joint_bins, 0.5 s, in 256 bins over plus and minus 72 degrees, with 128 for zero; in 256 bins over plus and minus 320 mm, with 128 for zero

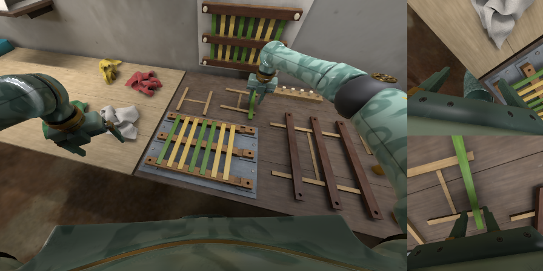R joints 87 26 -88 50 113 -98 73, 634 -261 64, 0 -1 -100, -32 -95 1, 35. L joints 66 74 -62 129 118 -113 113, 376 323 128, 0 0 -100, 39 -92 0, 110. Torso joints 298. Base. Camera 152 -2 520, 54 -2 -84, -3 -100 0

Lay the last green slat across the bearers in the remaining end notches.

123 125 129 121 124 134 122 81 128 128 128 128 128 128 128 255 128 128 128 128
